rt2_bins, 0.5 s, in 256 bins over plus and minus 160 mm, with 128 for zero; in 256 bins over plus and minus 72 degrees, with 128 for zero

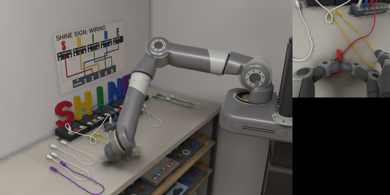R 590 183 20, 41 -59 -70, -71 -69 17, 0, tips 0 -12 158, 30 94 176, 0 7 161, -30 97 175. Base. Camera 57 1248 804, 31 -86 -40, -94 -34 -1

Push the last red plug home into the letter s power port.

0 128 128 128 128 128 128 255 128 128 128 128 128 128 128 128 128 128 128 128 128 128 128
